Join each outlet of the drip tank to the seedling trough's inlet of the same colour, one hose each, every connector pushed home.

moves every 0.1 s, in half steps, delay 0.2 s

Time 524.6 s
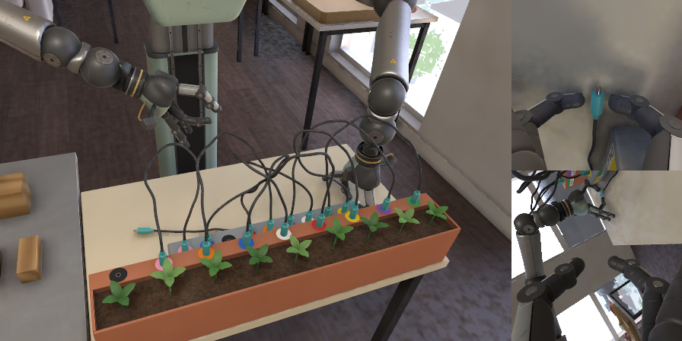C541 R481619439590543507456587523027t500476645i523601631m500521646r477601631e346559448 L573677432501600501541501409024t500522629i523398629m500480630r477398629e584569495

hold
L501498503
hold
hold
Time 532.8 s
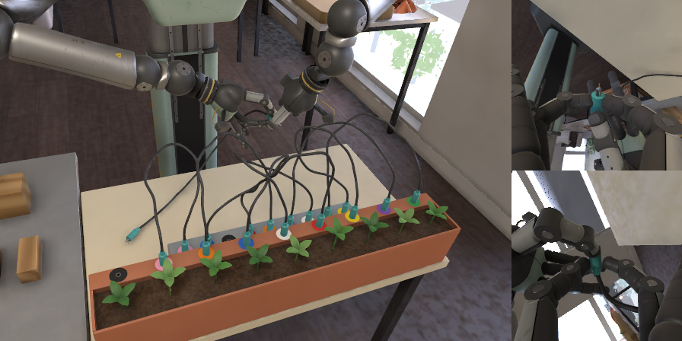C541 R515633459590543507457588522012t500484645i523600632m500514646r477600632e383575428 L520636459456587523453500412006t500514628i523411640m500490630r477416643e590554502

Rt500511496i500500499m500487494r500500499
Rt500517493i500497503m500479489r500497503
Rt500518493i500494505m500478489r500494505
Ri500494505r500494505
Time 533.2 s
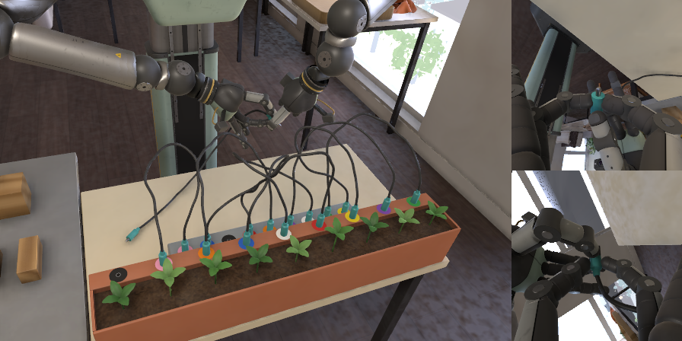C541 R515633459590543507457587522009t500485645i523599633m500512646r477599633e383575428 L520636459456587523453500412006t500514628i523411640m500490630r477416643e590554502

Rt500516493i500494504r500494504
Ri500495504r500495504
Ri500496502m500478489r500496503
Ri500495503r500495503
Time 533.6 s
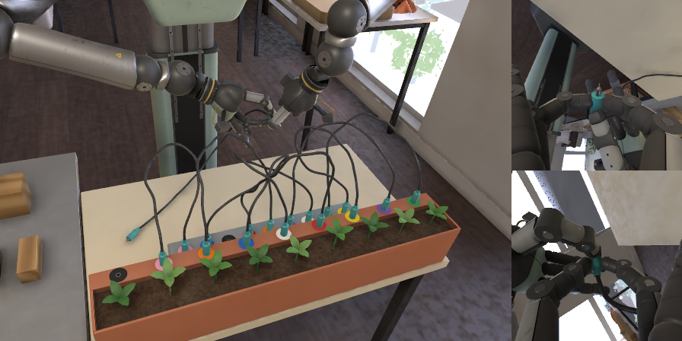C541 R515633459590543507457588522008t500486645i523591638m500512646r477591638e383575428 L520636459456587523453500412006t500514628i523411640m500490630r477416643e590554502

Rr500497502
Rt500515493m500479490r500499500
Rt500510496i500504498m500486494r500506496
Rt500501499i500511492m500498499r500512491
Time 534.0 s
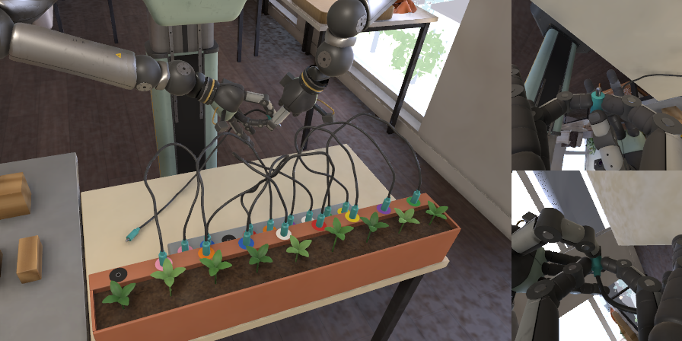C541 R515633459590543507457588522008t500486645i523587641m500512646r477587641e383575428 L520636459456587523453500412006t500514628i523411640m500490630r477416643e590554502

Rt500496500i500514489m500504501r500514489
Rt500496500m500505501r500509493
Rt500496500i500509492r500506495
Ri500508493
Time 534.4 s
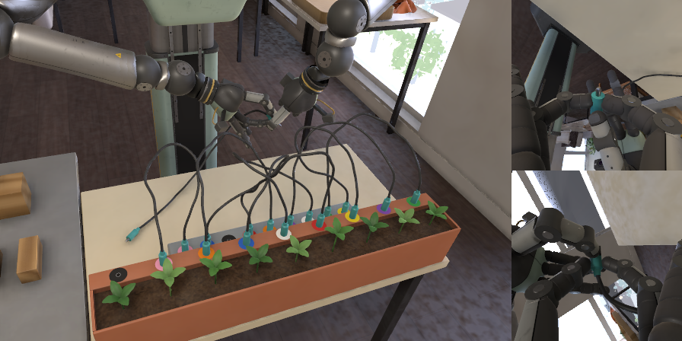C541 R515633459590543507457587522012t500484645i523594636m500514646r477598633e383575428 L520636459456587523453500412006t500514628i523411640m500490630r477416643e590554502

Rt500499500m500501500
Ri500507494
Ri500504496
Ri500503497
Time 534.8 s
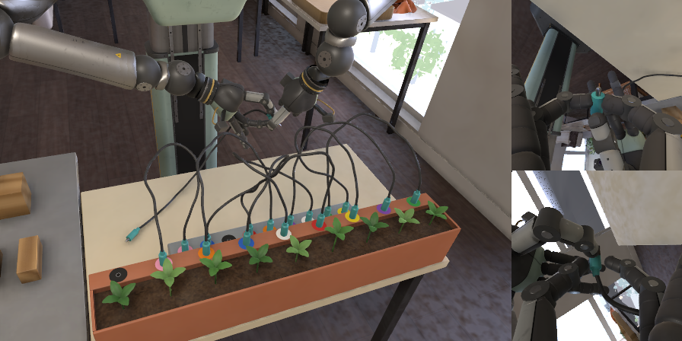C541 R515633459590543507457587522018t500481645i523600632m500517647r477602630e383575428 L520636459456587523453500412006t500514628i523411640m500489630r477416643e591554502

Rt500501500i500501499
hold
Rt500503500m500497500
Rt500505500m500494500
R501498504t500505500
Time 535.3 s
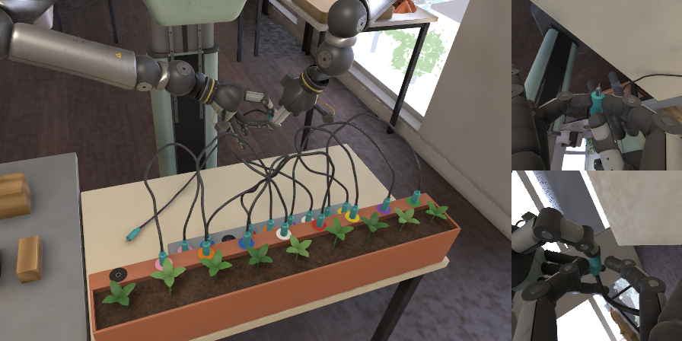C541 R515633459590543507457587522017t500482645i523603628m500517647r477602630e383575428 L520636459456587523453500412006t500514628i523411640m500489630r477416643e591554502

Rt500501500m500494500
Rt500502499i500499501m500496498
R499500502t500509496i500497503m500487494r500499501
Rt500515494i500494505m500478490r500496504
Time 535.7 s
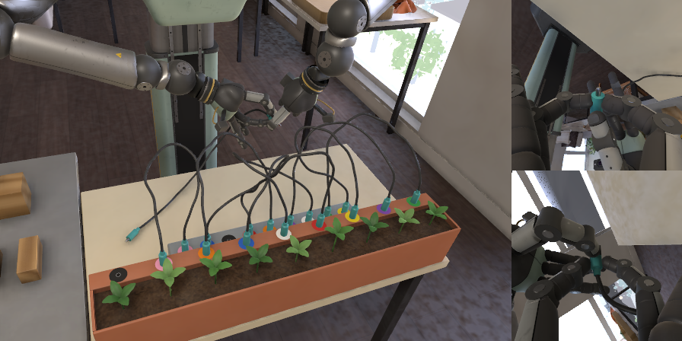C541 R515633459590543507457587522011t500484645i523603629m500513648r477602630e383575428 L520636459456587523453500412006t500513628i523411640m500489630r477416643e591554502

Rt500518492i500494505m500475487r500492506
Rt500517493i500494505r500492506
Ri500494505m500476488r500494505
Ri500494505r500493504
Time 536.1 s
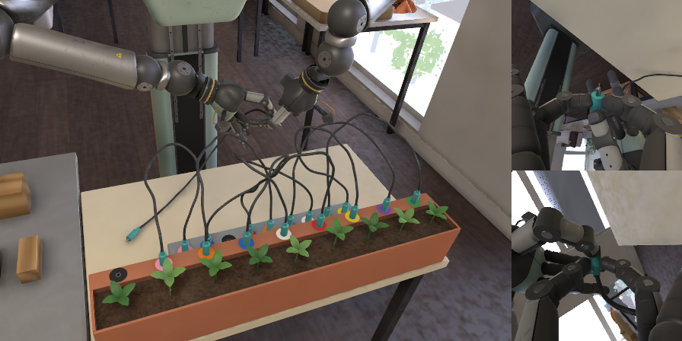C541 R515633459590543507457587522008t500486645i523598633m500511646r477596634e384575428 L520636459456587523453500412006t500514628i523411640m500489630r477416643e591554502

Ri500493505r500493504
Rr500494504
Rr500493504
Rt500520490i500498501m500470483r500493504 Lt500488493m500521486r500497498
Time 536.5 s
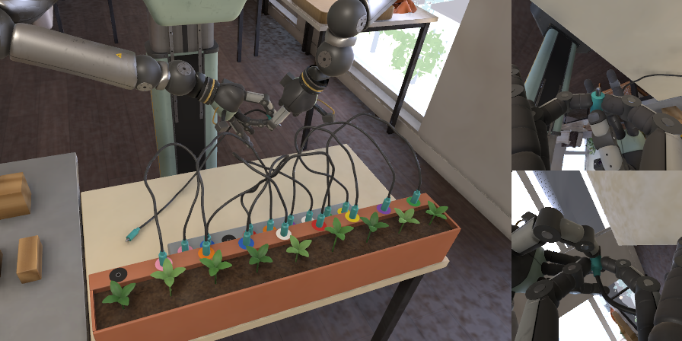C541 R515633459590543507457587522008t500486645i523590639m500511646r477588640e384575428 L520636459456587523453500412006t500514628i523411640m500489630r477416643e591554502

Rt500528484m500460472r500496502 Lt500497498m500507497r500499499
Rt500529483i500498501m500458470r500496502 Lt500501500m500501500r500499500
Rt500529483i500497502r500497501 Lm500500499
Ri500496502r500496502 Lt500501499m500500499
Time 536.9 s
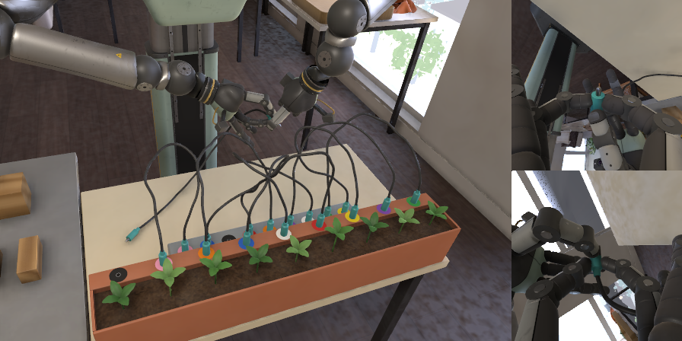C541 R515633459590543507457587522007t500486644i523588641m500511646r477582643e384575428 L520636459456587523453500412008t500514629i523411640m500489631r477417644e591554502

Lm500500499
Lt500503500i500498498m500497500r500496498
Ri500497501 Lt500507500i500494495m500492499r500491494
Lt500508500i500491493m500491499r500491494
